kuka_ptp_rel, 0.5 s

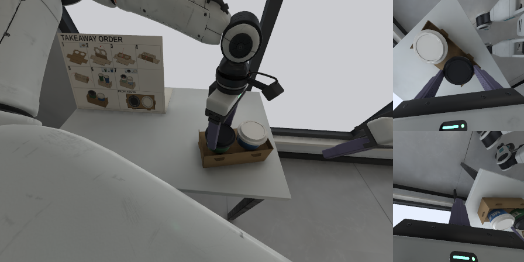R joints 90 51 -86 102 -86 78 -161, 500 -189 110, 14 24 -96, -54 83 13, 0. L joints 120 29 -117 110 112 -72 158, 404 108 120, 0 0 -100, -100 6 0, 95. Torso joints 289. Base. Head 30 52. Camera 135 38 471, 54 31 -79, 50 -87 0

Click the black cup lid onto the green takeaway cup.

R: PTP_REL {A1 -0.04, A2 -0.18, A3 -0.01, A4 -0.38, A5 0.07, A6 0.04, A7 -0.20}
L: PTP_REL {A1 -1.14, A2 -0.33, A3 -0.58, A4 -0.12, A5 -1.08, A6 0.94, A7 0.27}
L: GRIP(85.9)
